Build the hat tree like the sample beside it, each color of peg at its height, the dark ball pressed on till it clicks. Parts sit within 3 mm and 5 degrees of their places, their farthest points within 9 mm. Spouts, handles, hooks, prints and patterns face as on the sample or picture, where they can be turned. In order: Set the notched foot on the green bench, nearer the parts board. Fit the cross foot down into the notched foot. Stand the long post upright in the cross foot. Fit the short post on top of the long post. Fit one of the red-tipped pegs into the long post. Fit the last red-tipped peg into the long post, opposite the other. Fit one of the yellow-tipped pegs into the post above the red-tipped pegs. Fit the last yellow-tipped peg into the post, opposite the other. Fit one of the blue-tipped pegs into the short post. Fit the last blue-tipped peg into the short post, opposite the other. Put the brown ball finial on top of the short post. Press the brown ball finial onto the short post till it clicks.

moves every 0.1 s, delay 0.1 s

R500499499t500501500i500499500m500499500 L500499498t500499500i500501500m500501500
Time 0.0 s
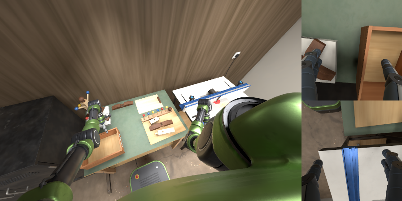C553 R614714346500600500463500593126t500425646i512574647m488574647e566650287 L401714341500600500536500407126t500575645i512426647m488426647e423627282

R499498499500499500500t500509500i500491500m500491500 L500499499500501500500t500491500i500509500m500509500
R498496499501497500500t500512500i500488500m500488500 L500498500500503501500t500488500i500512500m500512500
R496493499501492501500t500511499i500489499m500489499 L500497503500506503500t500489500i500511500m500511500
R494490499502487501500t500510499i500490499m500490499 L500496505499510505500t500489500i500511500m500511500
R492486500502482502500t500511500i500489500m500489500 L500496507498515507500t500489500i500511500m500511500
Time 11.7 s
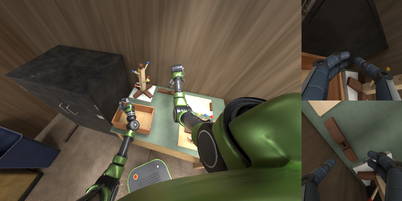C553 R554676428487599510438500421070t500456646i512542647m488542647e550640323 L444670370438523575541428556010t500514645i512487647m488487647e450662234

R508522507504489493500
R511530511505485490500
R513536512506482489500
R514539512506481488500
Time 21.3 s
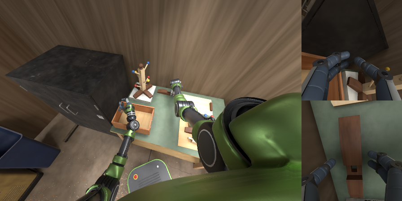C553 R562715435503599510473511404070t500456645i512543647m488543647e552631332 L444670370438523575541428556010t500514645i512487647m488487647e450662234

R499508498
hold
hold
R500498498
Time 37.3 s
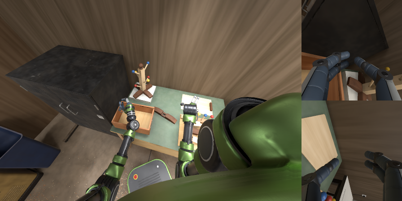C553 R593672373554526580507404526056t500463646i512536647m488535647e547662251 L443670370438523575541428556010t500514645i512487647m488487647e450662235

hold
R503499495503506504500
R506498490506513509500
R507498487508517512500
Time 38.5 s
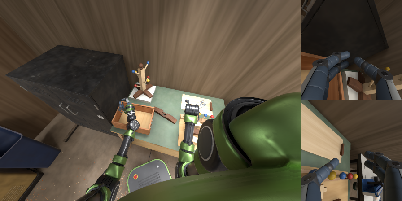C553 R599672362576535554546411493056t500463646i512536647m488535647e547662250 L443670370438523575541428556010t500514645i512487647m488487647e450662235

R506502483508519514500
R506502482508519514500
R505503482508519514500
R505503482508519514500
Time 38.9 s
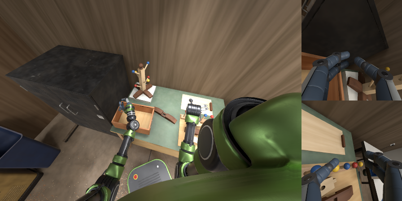C553 R602673355581545538557423471056t500463646i512536647m488535647e546662250 L443670370438523575541428556010t500514645i512487647m488487647e450662235

R505504482508518514500
R505504482507518514500
R505505482507519514500
R504505483507519514500
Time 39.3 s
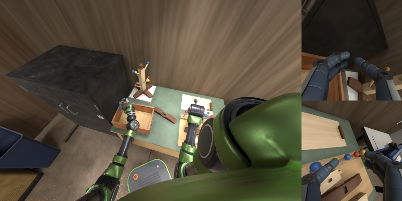C553 R603675349579556525560437452056t500463646i512536647m488535647e545662249 L443670370438523575541428556010t500514645i512487647m488487647e450662235

R505505483508519513500
R504506483507519513500
R505506482507519514500
R504507483507519514500
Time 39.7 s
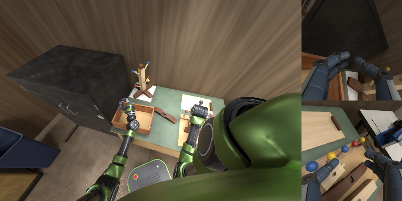C553 R605678343573567513556451433056t500463646i512536647m488535647e544661249 L443670370438523575541428556010t500514645i512487647m488487647e450662235

R505507483507520514500
R504508484507520514500
R504508484507519514500
R504508484507519514500
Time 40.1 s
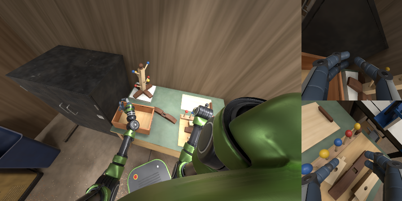C553 R606681338562578503546466418056t500463646i512536647m488535647e543661250 L443671370438523575541428556010t500514645i512487647m488487647e450662235

R505508484506519514500
R505508484506520514500
R504508485506519514500
R504509485507519514500
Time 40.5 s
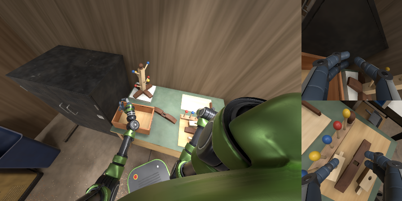C553 R606680333548588495529479407056t500463646i512536647m488535647e539657252 L442666373439523576542428556010t500514645i512487647m488487647e447657238

R504509486507519513500
R504509486506520514500
R504509487506520514500
R504509487506519514500
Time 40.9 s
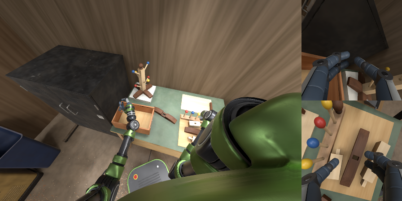C553 R609688329534594494513489401056t500463646i512536647m488535647e541662251 L443670370438523575541428556010t500514645i512487647m488487647e450662235

R503509488506519514500
R503509489506519514500
R503510490506519514500
R503512491506517512500
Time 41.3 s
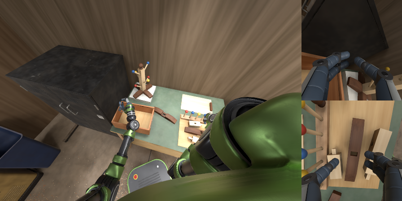C553 R610692325513599496489497401056t500463646i512536647m488535647e540662254 L443670370438523575541428556010t500514645i512487647m488487647e450662235

R503513492505515511500
R502514493504512509500
R501512495503509506500
R500511497
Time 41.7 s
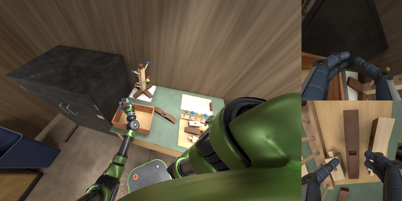C553 R610696323501600500473500404056t500463646i512536647m488535647e539662254 L443670370438523575541428556010t500514645i512487647m488487647e450662235

R500508498501502501500
hold
hold
hold
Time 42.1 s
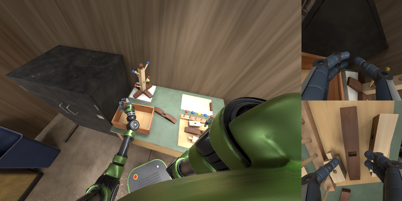C553 R610699322500600500472500404056t500463646i512536647m488535647e538662254 L443670370438523575541428556010t500514645i512487647m488487647e450662235

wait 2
R499504499
R499509499
R499517498500500501500
R499523498
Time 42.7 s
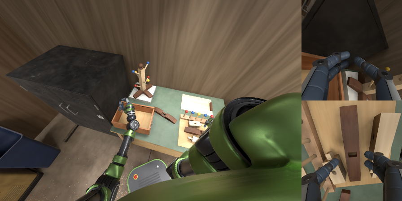C553 R610701322500600500472500404056t500463646i512536647m488535647e538661254 L443670370438523575541428556010t500514645i512487647m488487647e450662235

R499528499
R499528499
R499524499
R500517499
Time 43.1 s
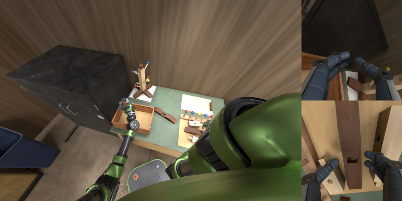C553 R610711322499600500472500404056t500463646i512536647m488535647e537661253 L443670370438523575541428556010t500514645i512487647m488487647e450662235

R500509499
hold
hold
hold
